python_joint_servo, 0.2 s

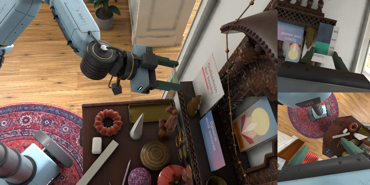R joints 160 -4 -115 61 -17 106 -120, 288 47 503, 0 0 -100, 0 100 0, 110. L joints -17 134 23 98 61 -64 86, 542 507 444, 69 64 -34, -68 73 0, 59. Torso joints 479. Camera 636 152 987, -22 41 -88, 78 62 10
right.servo_j([2.798, -0.070, -1.999, 1.073, -0.295, 1.845, -2.100])
right.gripper.move(0.110)
left.servo_j([-0.293, 2.336, 0.406, 1.703, 1.069, -1.120, 1.494])
left.gripper.move(0.059)
torso.move(0.479)

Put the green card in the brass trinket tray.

right.servo_j([2.797, -0.067, -1.998, 1.079, -0.296, 1.842, -2.099])
left.servo_j([-0.294, 2.334, 0.407, 1.705, 1.066, -1.123, 1.497])
left.gripper.move(0.057)
torso.move(0.454)
